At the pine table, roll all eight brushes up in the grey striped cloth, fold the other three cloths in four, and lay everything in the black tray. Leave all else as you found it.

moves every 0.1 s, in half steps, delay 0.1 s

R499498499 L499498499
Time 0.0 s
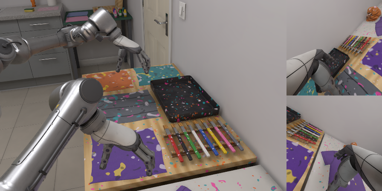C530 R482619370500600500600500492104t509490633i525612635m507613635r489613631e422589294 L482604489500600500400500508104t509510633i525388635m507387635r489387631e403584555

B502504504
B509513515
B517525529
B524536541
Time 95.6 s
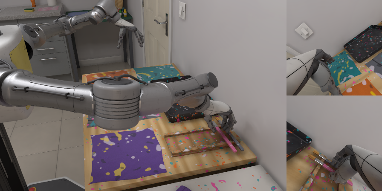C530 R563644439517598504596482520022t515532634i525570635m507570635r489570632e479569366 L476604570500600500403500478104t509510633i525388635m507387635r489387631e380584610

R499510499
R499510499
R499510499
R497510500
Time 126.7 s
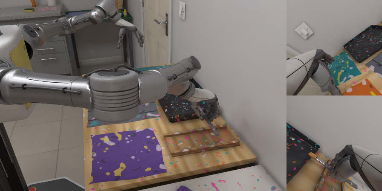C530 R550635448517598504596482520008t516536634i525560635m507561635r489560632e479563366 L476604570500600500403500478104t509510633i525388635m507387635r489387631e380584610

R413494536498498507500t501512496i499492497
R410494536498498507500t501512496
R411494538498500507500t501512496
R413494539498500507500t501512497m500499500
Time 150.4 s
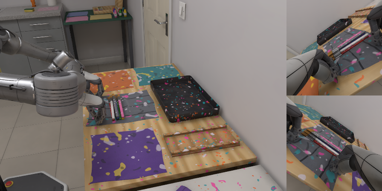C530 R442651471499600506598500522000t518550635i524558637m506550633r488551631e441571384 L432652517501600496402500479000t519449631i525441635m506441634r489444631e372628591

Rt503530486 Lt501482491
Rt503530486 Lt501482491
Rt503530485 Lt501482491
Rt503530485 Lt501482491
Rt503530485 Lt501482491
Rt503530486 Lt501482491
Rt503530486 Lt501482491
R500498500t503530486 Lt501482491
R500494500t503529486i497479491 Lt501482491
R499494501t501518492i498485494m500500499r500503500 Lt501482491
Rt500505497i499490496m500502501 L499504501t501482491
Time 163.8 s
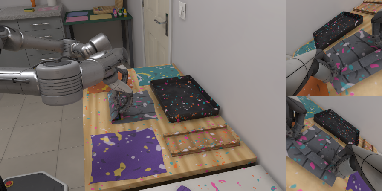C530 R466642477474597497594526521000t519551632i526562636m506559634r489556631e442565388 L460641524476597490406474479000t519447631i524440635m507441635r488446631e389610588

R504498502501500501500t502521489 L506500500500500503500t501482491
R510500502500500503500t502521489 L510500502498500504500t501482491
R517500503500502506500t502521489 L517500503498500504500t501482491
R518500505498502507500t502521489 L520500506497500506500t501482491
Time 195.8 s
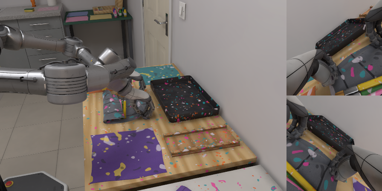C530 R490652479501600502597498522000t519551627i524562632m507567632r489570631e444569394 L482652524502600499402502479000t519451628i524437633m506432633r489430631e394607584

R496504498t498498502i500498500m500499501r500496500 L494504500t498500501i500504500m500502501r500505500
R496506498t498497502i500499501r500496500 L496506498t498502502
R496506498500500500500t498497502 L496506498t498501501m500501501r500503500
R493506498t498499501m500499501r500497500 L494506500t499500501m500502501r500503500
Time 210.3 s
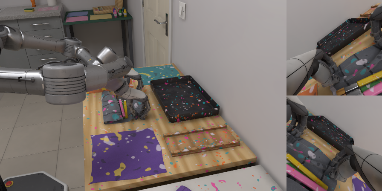C530 R486651479500600502598499522015t516535635i525566636m507566636r489565631e443568392 L480651525502600498403501478016t516466634i525433636m507434636r489434631e392608585

R494464500t500499500i500503500m500502500r500504500 L494466497t500501500i500497500m500496500r500495500
R492458500t500502500i500501500m500501500r500501500 L492458497t500498500i500498500m500499500r500498500
R489460500t500498500i500504500m500504500r500504500 L490458496t500502500i500495500m500495501r500495500
R487466501t500501500i500501500m500500499r500499500 L487466495t500499500i500499500m500499500r500499500
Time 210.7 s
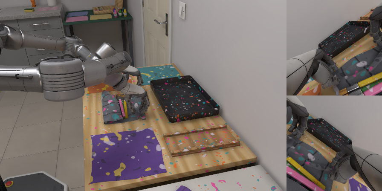C530 R485645479501600502598499522018t516533635i525567636m507567636r489568631e443564391 L479645525502600498403501478021t515469634i525432636m507431635r489431631e393605586

R484474501t500498500i500503500m500503500r500503500 L483476494t500503500i500497500m500497500r500497500
R479484501t500501500i500500499m500499500r500499500 L478484494t500499500i500500499m500501500r500501500
R469488499503500500500t500497500i500503500m500503501r500504500 L469488491499502499500t499503500i500497500m500497500r500497500
R460490499504500499500t500500499i500499500m500499500r500501500 L461488488497502497500t500500499i500499500m500500499r500501500e488502514
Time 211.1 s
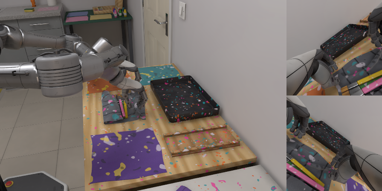C530 R482639479501600502598499522021t515532635i525569636m507569635r489570631e442561390 L476640524502600498403501478024t515470634i525429636m507429635r489428631e393603587

R453490498506500497500t500497500i500503500m500503500r500504500 L451490486496500496500t499504500i500497500m500496500r500496500e484506515
R445492497506500497500t500500499i500499500m500500499r500499500 L444492485494500497500t500501500i500500499m500499500r500499500e481510515
R442492497507500499500t499497500i500504500m500504500r500503500 L441492485493500496500t499504500i500497500m500496500r500496500e478514515
R442494497507500499500t500499500i500501500m500501500r500499500 L441492485493502496500t500501500i500499500m500499500r500499500
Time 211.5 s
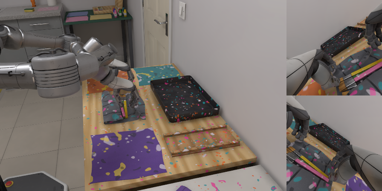C530 R471637479503600507597496522024t515530634i525571635m507571635r489572631e441559386 L465637520505600495402504478029t515472634i525427635m507427635r489426631e388605591

R444494496507500499500t499496500i500504500m500504500r500504500 L442494486496502496500t499504500i500496501m500496500r500496500
R446496496507500499500t500499500i500501500m500501500r500501500 L444496485496500496500t500501500i500499500m500499500r500499500
R451496497506500497500t499496500i500504500m500504500r500504500 L449496485494500497500t499504500i500496500m500496500r500496500
R456496498506500497500t500499500i500501500m500501500r500501500 L455496488494500497500t500501500i500499500m500500501r501500500
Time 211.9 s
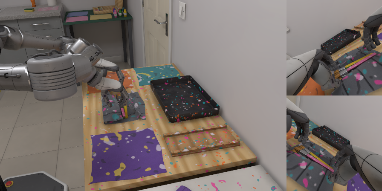C530 R461636478504599512597494522030t515528634i525574635m507574635r489574631e440560383 L455636517509599491403507478035t514475634i525424636m507423635r489423631e385608593

R468496498t499496500i500504500m500504500r500504500 L466496491t499503500i500496500m500497500r500497500
R479498498503498500500t499494500i500506500m500506500r500506500 L478498494499502499500t499505500i500494500m500494500r500494500
R487500498t498491500i500509500m500509500r500510500 L487498495t499509500i500491500m500491500r500491500
R493500498500500500500t498489500i500511500m500511500r500511500 Lt498511500i500489500m500489500r500489500
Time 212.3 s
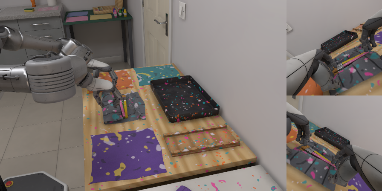C530 R455636478505599515597492522038t514524634i525578635m507578635r489578631e440560382 L448636515511599489403509479041t514478634i525420635m507420635r489420631e382611594

R497498500t498489500i500511500m500511500r500511500 Lt498511500i500489500m500489500r500489500
Rt498489500i500511500m500511500r500511500 Lt498510500i500490500m500490500r500490500
Rt499492500i500508500m500508500r500508500
hold
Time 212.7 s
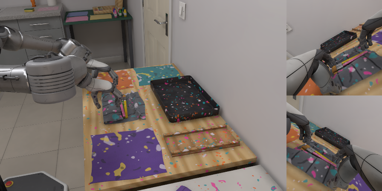C530 R454636478505599515597492522065t512511634i525591636m507591635r489592632e440560382 L447636515511599488403508479068t512491634i525407636m507407636r489406631e382611594

Rt500502500i500500499m500499500r500499500 Lt500500499i500501500m500501500r500501500
R503502500497500503500t501505500i500496500m500495500r500495500 L500504500501498504500t501497500i500504500m500505500r500505500
R513508502494500506500i500495500m500494500 L503510500503498509500t501496500i500505500m500506500
R518516502491500508500t501506500i500494500m500495500r500493500 L506514503503498511500t501493500i500507500m500508500r500507500e513490493
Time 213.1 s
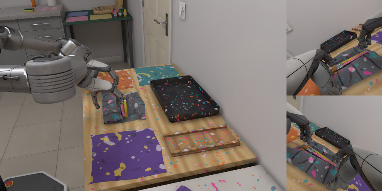C530 R454636478504599514597493522069t512509634i525594635m507594635r489594632e440560383 L447636515510599489403507479071t511493634i525406635m507406636r489405631e382611594

R518520502491500508500t501504500i500495500m500495500 L506518503504500513500t501491500e511490495
R513520502494500506500i500495500m500495500r500495500 L504520502504500510500t501491500i500505500m500505500r500505500e507498496
R506518500t501503500i500495500m500495500r500495500 L501520499t501496500i500505500m500505500r500505500
R501518499t501504500i500495500m500495500r500495500 L499520499t500497500i500505500m500505500r500505500
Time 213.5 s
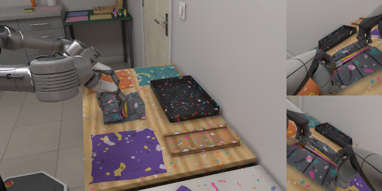C530 R458640478499600509598499522057t513514634i525587635m507587635r489587632e441561385 L449640516502600491402500478054t513484634i525413636m507414636r489412631e384610593

R499518499500500500500i500495500m500496500r500496500 L497520500t499500500i500501500m500501500r500505500
R497518500t501504500m500497500r500497500 L499518501t500494499i500503499m500502499
R499518501t500502500i500499500m500499500r500497500 L500516500t500499500i500502500m500502500
R500512500t500499500r500499500 L499512499t500501500i500501500m500501500r500502500
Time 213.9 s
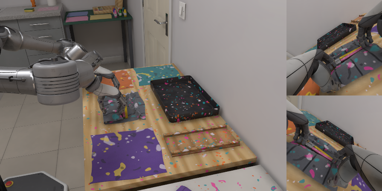C530 R458645478498600508598500522047t513518634i525581635m507582635r489582632e441564386 L449645516501600491402499478048t513481634i525417635m507417635r489418631e383612592

R499508499t500502500i500499500m500499500r500499500 L499508499t500497500i500502500m500502500r500505500
Rt500503500i500498500r500497500 Lt500499500r500501500
Rt500501500i501500500r500499500 Lt500497500m500501500r500502500
Rt500501500i501500500 Lt500494499i500504500m500502500r500503500
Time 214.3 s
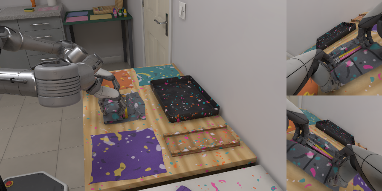C530 R458647478499600508598500522043t514521634i525580635m507581635r489579632e442566386 L449647515501600491402500478042t514478634i525420635m507420635r489421631e383614592

Rt500501500i500499500m500499500 Lt501490499i500506500m500503500
Ri499499500r500501500 Lt500492499m500503500r500504500
L497500500t500497500m500503500r500503500
Rr500499500 Lt499499500m500503500r500504500
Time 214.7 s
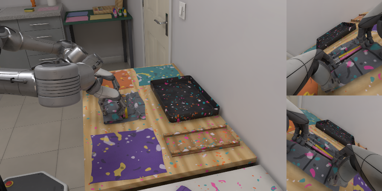C530 R458647478499600508598500522042t514521634i525580635m507580635r489580632e442566386 L449647515501600491402500478031t515471633i525425635m507423635r489425631e383614592

Rt500501500r500497500 Lt499501500m500502500r500502500
Rt500507499i500497500m500498500r500495500 Lt499503500i500499500m500500501r500498500
Rt501512498i500494499m500497499 Lt499505501i500498501m500498501r500495500
Rt501515497i500492499m500495499r500497500 Lt499503501i500499500m500500501r500498500
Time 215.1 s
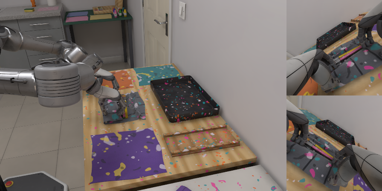C530 R458647478499600508598500522037t514525634i524578635m507579635r489576632e442566386 L449647515502600491402500478030t515472633i525425635m507425635r489426631e383614592

Rt501512498i500493499m500495499r500497500 Lt500499500i500501500r500502500
Rt500508498i500495499m500496499r500496500 Lt501492499i500504499m500502499r500506500
Rt499504500i500496500m500496500r500496500 Lt501488498i499506499m500503499
Rt499501500r500496500 Lt501490498m500503499
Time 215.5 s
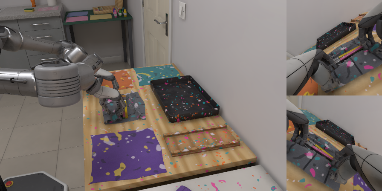C530 R458647478499600508598500522018t517538632i524571634m507574634r489573632e442566386 L449647516502600491402500478030t515472634i525426635m507426635r489427631e383614592

Rt499503500i500497500m500497500 Lt500491498i499506499m500504500r500502500
Rt499504499i500496499m500496500r500496500 Lt500493498i500505499m500504500r500502500
Rt499505499i499496499 Lt500495499r500503500
Rt499504499i499496499m500497500r500497500 Lt499495499i500504499m500503499r500503500
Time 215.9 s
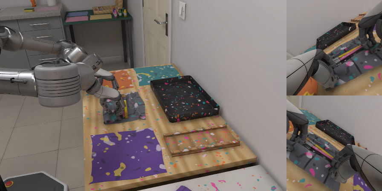C530 R458647478499600508598500522011t517541631i525567634m507570634r489569632e442566386 L449647516501600491402500478013t517461632i524432634m507430634r489431631e383614592

Rt499503500i500497500m500497500r500498500 Lt499496499i500504499
Rt499503500i500497500r500498500 Lt499496499i500504500m500502500r500502500
Rt498491503i501505502m500501501r500501500 Lt499496499m500502500r500502500
Ri501505502r500501500 Lt499496499i500505499m500502500
